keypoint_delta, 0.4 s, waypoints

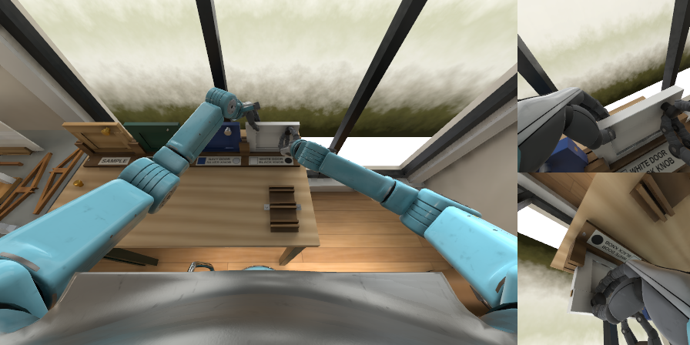R 115 467 497, 0 0 100, -47 88 0, 20, tips 12 30 124, 25 63 125, 6 65 125. L -7 460 532, 42 91 0, 0 0 -100, 13, tips 15 -33 124, 23 -60 125, 7 -61 125. Base. Head 0 56. Camera 631, 0 83 56, 100 0 0

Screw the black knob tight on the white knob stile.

R500500501502495500497504500t500498500i500503500m500502499 L501501500499500512499500487t502473489i498514495m499512494 B500500500
